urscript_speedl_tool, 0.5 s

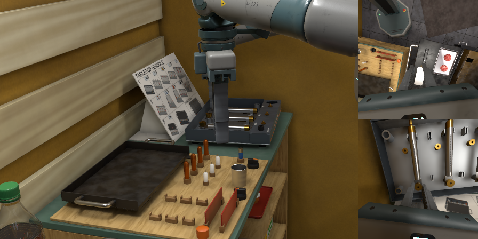R 116 601 2033, 0 100 0, -52 0 -85, 26. L 62 329 909, 0 100 -1, 3 -1 -100, 28. Base. Camera 1528, -2 31 95, 100 6 0

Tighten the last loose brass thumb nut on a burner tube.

speedl(in_tool([0.000, 0.000, 0.000, 0.00, 0.00, 2.05]), a=5) # right
rq_move(254) # right
speedl(in_tool([0.000, 0.000, 0.000, 0.00, 0.00, 0.00]), a=5) # left
rq_move(200) # left
set_base([0.000, 0.000, 0.000])
